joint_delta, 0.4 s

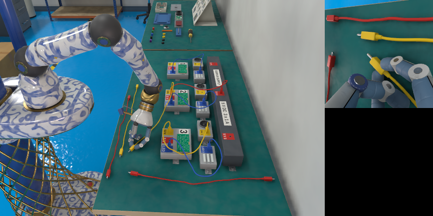R joints 15 61 28 107 -63 68 -3, 411 -76 16, -30 -56 -77, 36 68 -63, 19, tips 0 28 102, 11 5 146, -11 5 146. Torso joints 587. Base. Camera 580 -827 780, -5 79 -61, 100 5 -2

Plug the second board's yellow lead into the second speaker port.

R500501499500499500500498t500500499i479492487m521492487 B500500500
